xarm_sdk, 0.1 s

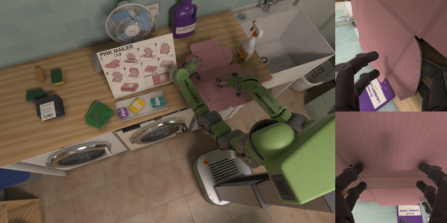R 537 -39 930, 59 0 -81, 0 100 1, 95, tips 19 -55 147, 18 55 147, -18 55 147, -18 -55 147. L 711 101 944, 53 -67 -52, -11 55 -83, 44, tips 18 30 147, 18 -30 147, -18 -29 147, -18 29 147. Base. Camera 64 549 2021, 34 -14 -93, -34 -94 2
right.set_servo_cartesian([537.5, -39.4, 930.0, 179.6, 36.1, 179.6])
right.set_gripper_position(637)
right.move_thumb(18.5, -55.4, 146.6)
right.move_index(18.4, 55.1, 146.5)
right.move_middle(-18.4, 55.4, 146.6)
right.move_ring(-18.4, -55.3, 146.7)
left.set_servo_cartesian([710.9, 101.0, 943.8, -122.1, 12.3, -149.6])
left.set_gripper_position(296)
left.move_thumb(18.2, 30.4, 146.8)
left.move_index(18.4, -29.6, 147.1)
left.move_middle(-18.4, -29.1, 146.8)
left.move_ring(-18.4, 29.3, 146.6)
base.move(0.0, 0.0, 0.0)

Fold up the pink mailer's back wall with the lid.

right.set_servo_cartesian([536.5, -39.9, 923.3, 179.9, 35.9, 179.8])
right.set_gripper_position(644)
right.move_thumb(18.7, -55.7, 146.6)
right.move_index(18.4, 55.1, 146.7)
right.move_middle(-18.4, 55.7, 146.6)
right.move_ring(-18.4, -55.6, 146.7)
left.set_servo_cartesian([710.9, 100.9, 944.6, -122.3, 12.3, -149.6])
left.set_gripper_position(283)
left.move_thumb(18.2, 28.4, 146.7)
left.move_index(18.4, -29.3, 147.0)
left.move_middle(-18.4, -28.6, 146.7)
left.move_ring(-18.4, 29.3, 147.0)
base.move(0.0, 0.1, 0.0)
